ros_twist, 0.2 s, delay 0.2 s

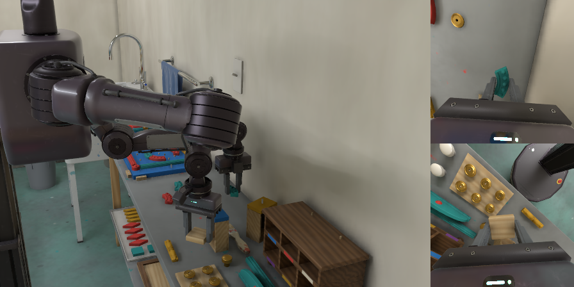R 379 -141 102, 0 0 -100, -70 71 0, 51. L 586 119 79, 0 0 -100, 100 -1 0, 28. Base. Camera 64 -1087 719, 33 88 -34, 94 -35 0

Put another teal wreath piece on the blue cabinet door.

right_twist: {linear: {x: 0.000, y: 0.000, z: 0.000}, angular: {x: 0.00, y: 0.00, z: 0.00}}
right_gripper: {position: 0.041}
left_twist: {linear: {x: -0.027, y: -0.025, z: 0.020}, angular: {x: 0.01, y: 0.02, z: 1.25}}
left_gripper: {position: 0.000}
cmd_vel: {linear: {x: 0.000, y: 0.000}, angular: {z: 0.00}}
